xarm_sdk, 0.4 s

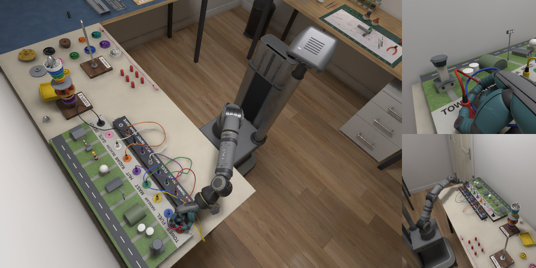R 644 295 45, 63 46 -63, 60 -80 2, 2, tips 16 28 90, 16 48 91, 6 37 53. Base. Camera 805 411 987, -43 -33 -84, -75 65 13
arm.set_servo_cartesian([644.5, 294.7, 44.5, 178.2, -51.1, 38.3])
arm.set_gripper_position(22)
arm.move_thumb(16.0, 27.9, 90.3)
arm.move_index(16.2, 47.8, 91.5)
arm.move_middle(5.6, 37.3, 53.0)
base.move(0.0, 0.0, 0.0)

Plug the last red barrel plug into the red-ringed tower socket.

arm.set_servo_cartesian([643.6, 297.0, 42.1, 178.3, -51.1, 38.3])
arm.set_gripper_position(0)
arm.move_thumb(16.1, 37.8, 85.5)
arm.move_index(17.3, 39.0, 86.8)
arm.move_middle(5.6, 37.4, 52.9)
